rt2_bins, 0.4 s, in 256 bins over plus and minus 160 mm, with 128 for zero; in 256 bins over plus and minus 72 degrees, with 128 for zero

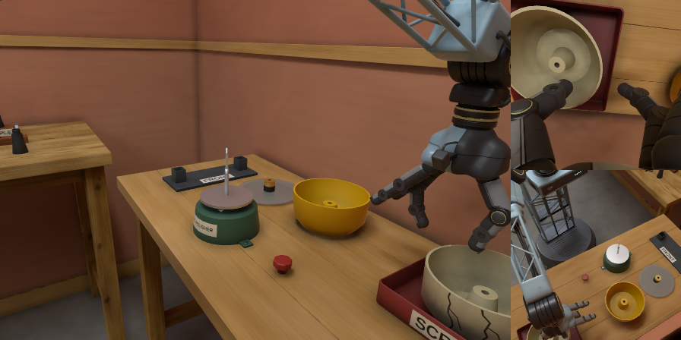R 834 -431 135, 0 -1 -100, 14 99 -1, 69, tips 0 -48 176, 30 125 157, 0 44 178, -30 122 160. Camera 225 -577 420, 66 67 -34, 72 -69 3

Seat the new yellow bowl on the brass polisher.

0 146 198 130 128 129 130 140 128 128 128 128 128 128 128 128 128 128 128 128
